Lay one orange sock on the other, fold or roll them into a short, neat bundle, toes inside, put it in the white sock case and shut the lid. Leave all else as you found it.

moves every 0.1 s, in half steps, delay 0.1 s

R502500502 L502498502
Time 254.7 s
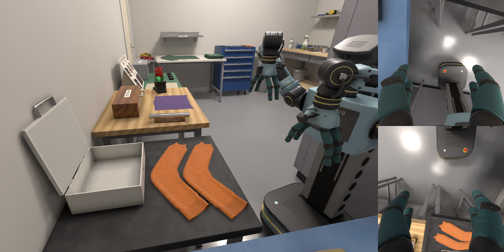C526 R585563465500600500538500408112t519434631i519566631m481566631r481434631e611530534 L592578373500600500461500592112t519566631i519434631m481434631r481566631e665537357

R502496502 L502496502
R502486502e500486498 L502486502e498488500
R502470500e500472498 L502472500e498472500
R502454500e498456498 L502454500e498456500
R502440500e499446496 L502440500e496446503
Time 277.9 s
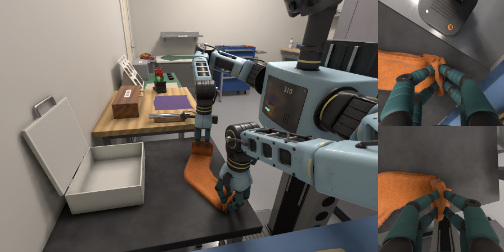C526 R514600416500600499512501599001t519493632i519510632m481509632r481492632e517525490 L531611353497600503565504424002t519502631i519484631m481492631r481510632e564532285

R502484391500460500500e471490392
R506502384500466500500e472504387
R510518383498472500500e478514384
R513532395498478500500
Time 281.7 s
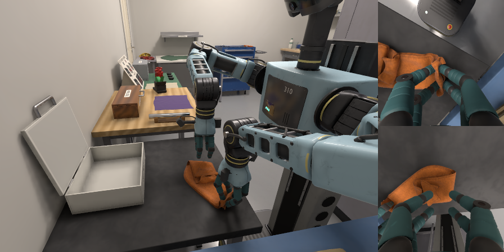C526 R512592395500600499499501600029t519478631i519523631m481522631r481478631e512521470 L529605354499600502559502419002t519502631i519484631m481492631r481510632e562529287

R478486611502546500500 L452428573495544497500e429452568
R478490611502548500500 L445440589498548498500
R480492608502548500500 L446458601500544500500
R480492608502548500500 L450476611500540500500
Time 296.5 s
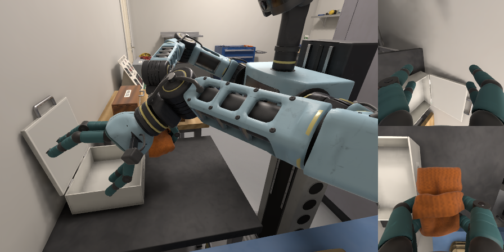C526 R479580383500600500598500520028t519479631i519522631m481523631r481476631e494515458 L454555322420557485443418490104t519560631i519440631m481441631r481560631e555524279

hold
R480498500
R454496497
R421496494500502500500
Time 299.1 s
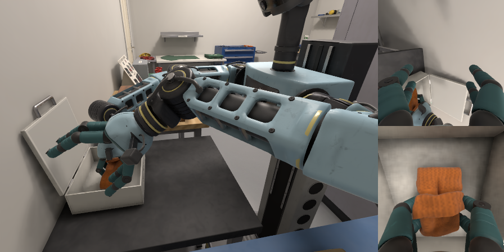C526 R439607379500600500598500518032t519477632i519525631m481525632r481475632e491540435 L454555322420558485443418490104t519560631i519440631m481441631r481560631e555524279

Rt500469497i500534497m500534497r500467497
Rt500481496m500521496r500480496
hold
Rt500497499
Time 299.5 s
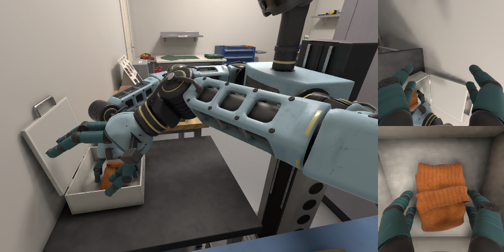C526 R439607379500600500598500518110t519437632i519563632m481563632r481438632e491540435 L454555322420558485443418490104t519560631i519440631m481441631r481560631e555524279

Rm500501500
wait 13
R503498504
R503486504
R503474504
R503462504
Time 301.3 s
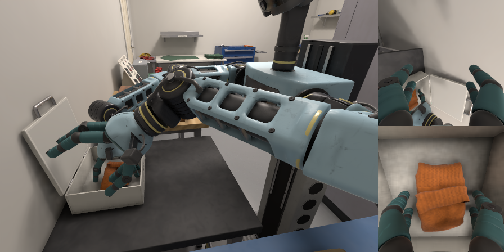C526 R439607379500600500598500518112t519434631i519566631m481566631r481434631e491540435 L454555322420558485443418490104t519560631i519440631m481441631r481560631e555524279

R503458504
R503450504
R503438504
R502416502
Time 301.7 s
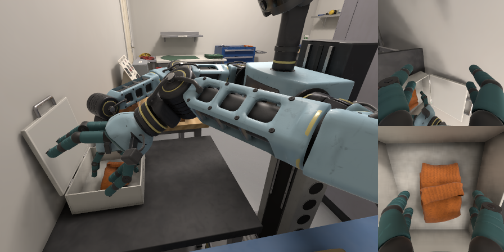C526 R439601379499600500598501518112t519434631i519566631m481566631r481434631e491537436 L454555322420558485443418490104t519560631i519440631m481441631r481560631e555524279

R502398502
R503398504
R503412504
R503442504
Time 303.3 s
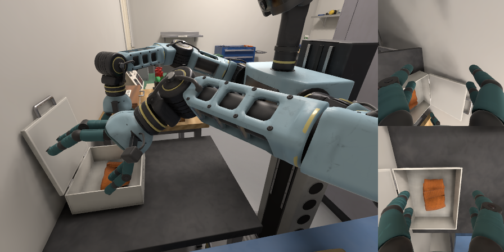C526 R445575395498600500598502518112t519434631i519566631m481566631r481434631e491520454 L453554324418556485445417490104t519560631i519440631m481441631r481560631e554524279

R577474615 L461442588492500539500
R585480613 L456434601493500544500
R593482609 L453430608492500549500
R594484607 L450432611491500547500e412470576
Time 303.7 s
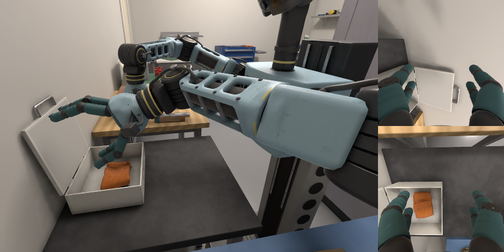C526 R457571412498600499598502518112t519434631i519566631m481566631r481434631e496516476 L447545336409539483462408493104t519560631i519440631m481440631r481560631e545520284

R596486605 L446438612491500545500e410474586
R595486603 L438446611493500542500e410480597
R592486599 L432456612494500538500
R579488585 L425464612495502536500
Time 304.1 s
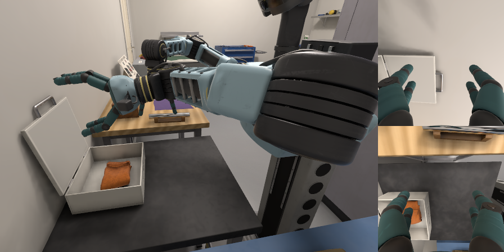C526 R471569428498600499598502518112t519434631i519566631m481566631r481434631e505517495 L438535353403516481484401497104t519560631i519440631m481440631r481560631e532516297

R563490568 L422470606494502532500
R542494544 L412476588495502526500
L403482563496500519500
L407490536
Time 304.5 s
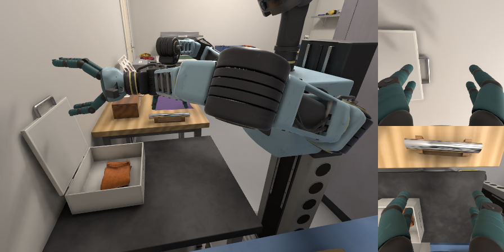C526 R480568439499600499598501518112t519434631i519566631m481566631r481434631e514521507 L425530370402500481500400500104t519560631i519440631m481440631r481560631e520517314

R506498501502500498500 L421494515
L449498502
R504498497
hold
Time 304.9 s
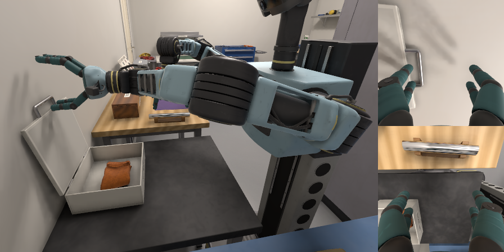C526 R481567440500600500598500518112t519434631i519566631m481566631r481434631e515521508 L413529373402497481503400501104t519560631i519440631m481440631r481560631e514520324

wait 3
L502498498
hold
R504498497
R503498495
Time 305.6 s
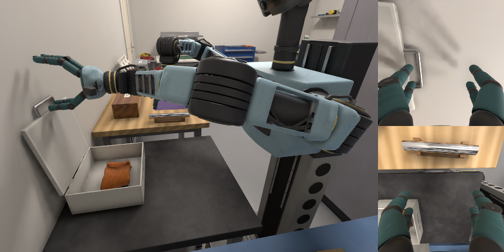C526 R481567439500600500598500518112t519434631i519566631m481566631r481434631e515521508 L412529373402496481503400501104t519560631i519440631m481440631r481560631e514521324

hold
hold
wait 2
L500498498
L495498497
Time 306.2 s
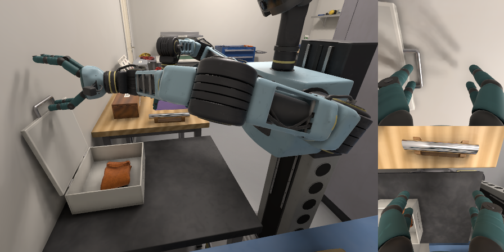C526 R481567439500600500598500518112t519434631i519566631m481566631r481434631e515521507 L412529373402496481503400501104t519560631i519440631m481440631r481560631e514521324

L491500496
L489500494
L489500494
L489498494
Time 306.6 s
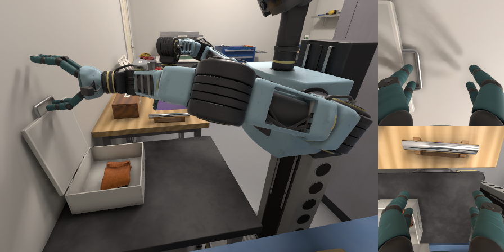C526 R481567439500600500598500518112t519434631i519566631m481566631r481434631e515521507 L410529373402496481503400501104t519560631i519440631m481440631r481560631e514521325

L489498496
L491502496
L495508497
L497512496
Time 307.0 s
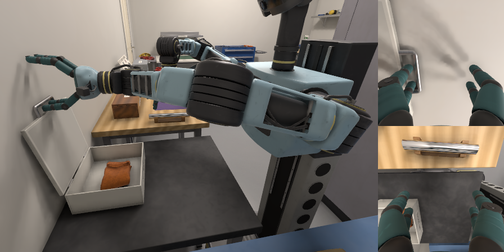C526 R481567439500600500598500518112t519434631i519566631m481566631r481434631e515521507 L408529372402497481503400501104t519560631i519440631m481440631r481560631e513522326

L500514498e499502504
L502514498
L502512498
L502498498i500497499m500497499
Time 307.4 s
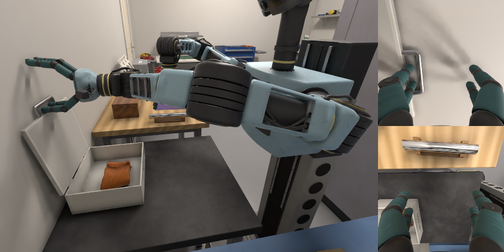C526 R481567439500600500598500518112t519434631i519566631m481566631r481434631e515521507 L408531372402496481504400501102t519560631i519443632m481443632r481560631e513522326

Li500495499m500495499
Li500493499m500493499
Li500494499m500494499
Li500494498m500494498
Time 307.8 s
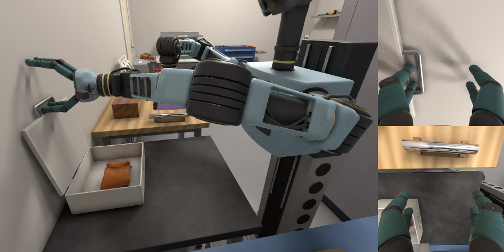C526 R481567439500600500598500518112t519434631i519566631m481566631r481434631e515521507 L407531372402496481503400501102t519560631i519442632m481442632r481560631e513522327

hold
L506502499
L518502498m500495498
L535502501500502500500i500495498
L549500502i500494498m500494498
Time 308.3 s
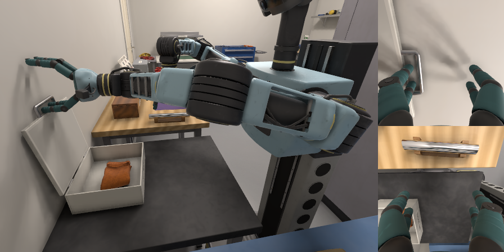C526 R481567439500600500598500518112t519434631i519566631m481566631r481434631e515521507 L408530372402496481504400501103t519560631i519441631m481441632r481560631e513522326

L560502506
L565504507i500493498
L567506508m500493498
L568506510502500498500i500492498
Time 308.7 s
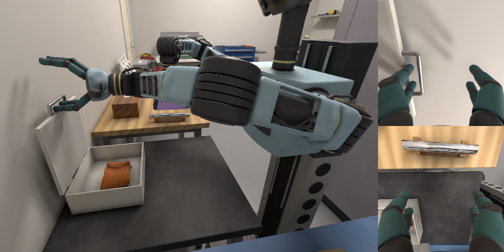C526 R481567439500600500598500518112t519434631i519566631m481566631r481434631e515521507 L416530373402496482504400501103t519560631i519442631m481442631r481560631e515520322

L570508510501500496500m500492498
L576514513501500494500
L581524514502500489500m500493498
L581534514504500479500i500494498
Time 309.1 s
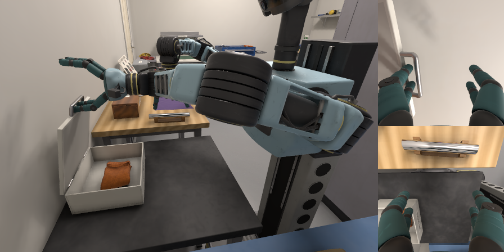C526 R481567439500600500598500518112t519434631i519566631m481566631r481434631e515521507 L427531375402497482503400500105t519560631i519440631m481439631r481560631e517518319

L578542512506498470500
L576552513507498464500
L574560511508498461500m500495498
L574568511508500461500i500496498e501504494
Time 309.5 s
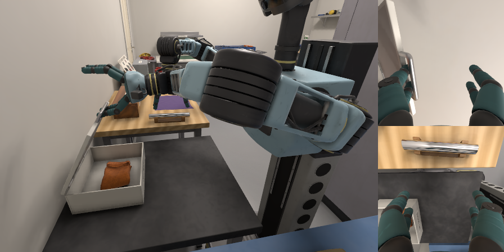C526 R481567439500600500598500518112t519434631i519566631m481566631r481434631e515521507 L439537378402510482490401498106t519560631i519439631m481438631r481560631e518517316

L572574511507500466500m500497498
L568580512506500470500m500500499
L564586511505500476500i500502500m500502500
L553592509504500479500i500503501m500503501
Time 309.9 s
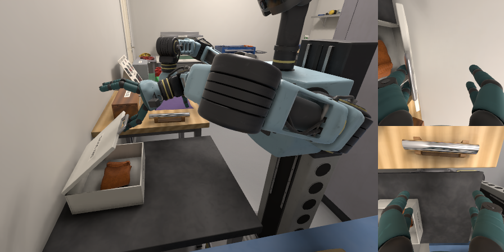C526 R481567439500600500598500518112t519434631i519566631m481566631r481434631e515521507 L450549379406529483471404494110t519560631i519434629m481434629r481560631e518519315

L544598507503500483500i500504501m500504501
L536598505503500485500i500504502m500505502
L529594504501500487500i500505502
L523588501m500504502
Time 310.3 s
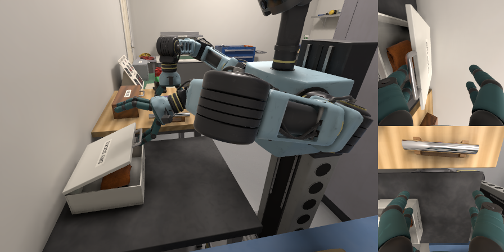C526 R481567439500600500598500518112t519434631i519566631m481566631r481434631e515521507 L457564381409539484462408493107t519560631i519437630m481437630r481560631e515524316

L516580501i500504501m500504501
L512570499502500498500
L508560500i500503501m500503501
L506542499
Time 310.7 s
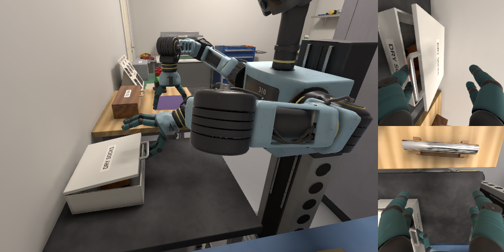C526 R481567439500600500598500518112t519434631i519566631m481566631r481434631e515521507 L460577381411542484459409492104t519560631i519440631m481440631r481560631e513530318

L504528499e496510509
L502516500
L502512498i500502501
L502508498
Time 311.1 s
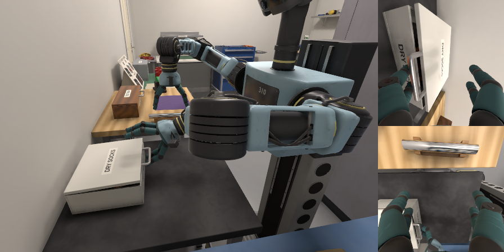C526 R481567439500600500598500518112t519434631i519566631m481566631r481434631e515521507 L461583382411542484458409492104t519560631i519440631m481440631r481560631e512533319

L502508498
L500508498m500501501
L500508498
L500508498
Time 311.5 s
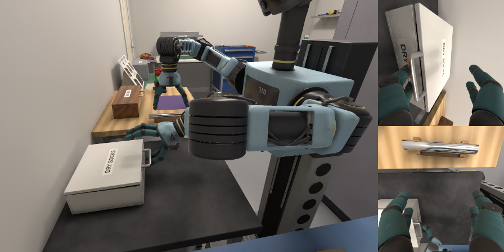C526 R481567439500600500598500518112t519434631i519566631m481566631r481434631e515521507 L461584382411542484458409492104t519560631i519440631m481440631r481560631e512533319

L500508498
L500508498m500502500
L500508498
L502508498
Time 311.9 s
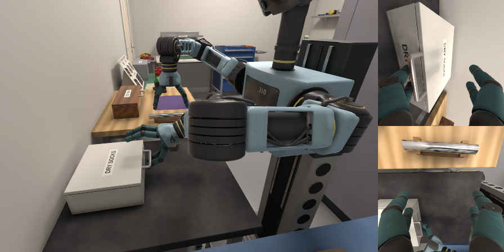C526 R481567439500600500598500518112t519434631i519566631m481566631r481434631e515521507 L461586382411542484458409492104t519560631i519440631m481440632r481560631e512534320

L502508498
Li500499500m500499500
Li500499499
hold
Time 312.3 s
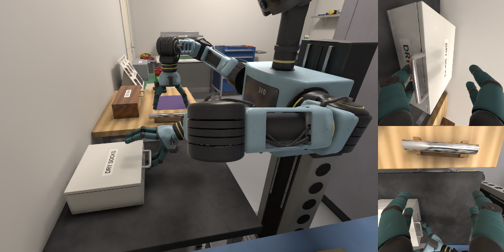C526 R481567439500600500598500518112t519434631i519566631m481566631r481434631e515521507 L460587381411542484458409492103t519560631i519441632m481442631r481560631e512535320

hold
Li500499500
hold
L504498497
hold
hold
L504500497
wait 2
L519498502
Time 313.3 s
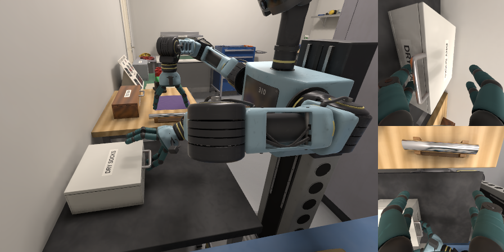C526 R481567439500600500598500518112t519434631i519566631m481566631r481434631e515521507 L461587381411542484458409492104t519560631i519440631m481440631r481560631e512535320

L536498505
L549494508
L553488507
L553472509
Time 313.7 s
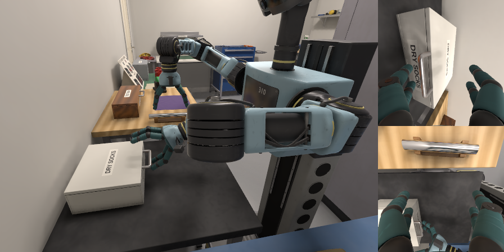C526 R481567439500600500598500518112t519434631i519566631m481566631r481434631e515521507 L465587382411542484458409492104t519560631i519440631m481440631r481560631e512535320

L551456508
L544448507
L536448505
L523462503
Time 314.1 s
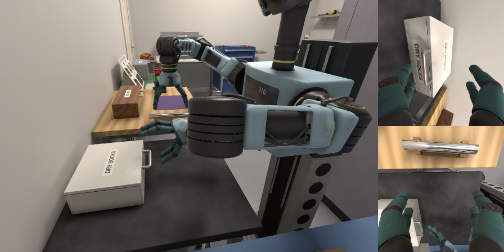C526 R481567439500600500598500518112t519434631i519566631m481566631r481434631e515521507 L473581383411542484458409492104t519560631i519440631m481440631r481560631e512533321

hold
hold
hold
hold
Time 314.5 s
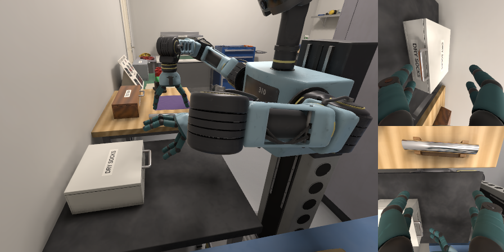C526 R481567439500600500598500518112t519434631i519566631m481566631r481434631e515521507 L475577384411542484458409492104t519560631i519440631m481440631r481560631e512531321

hold
hold
hold
hold
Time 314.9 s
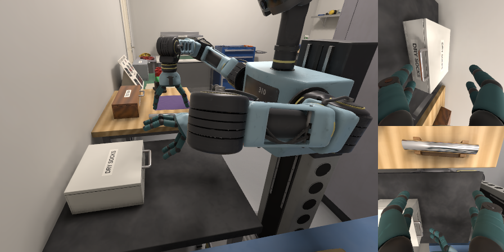C526 R481567439500600500598500518112t519434631i519566631m481566631r481434631e515521507 L475577384411542484458409492104t519560631i519440631m481440631r481560631e512531321

hold
hold
hold
hold
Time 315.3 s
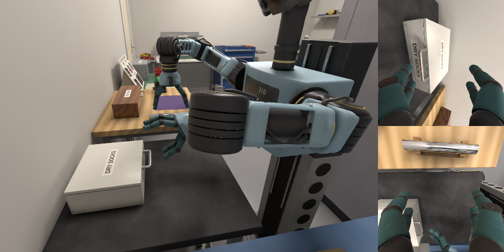C526 R481567439500600500598500518112t519434631i519566631m481566631r481434631e515521507 L475577384411542484458409492104t519560631i519440631m481440631r481560631e512531321

done
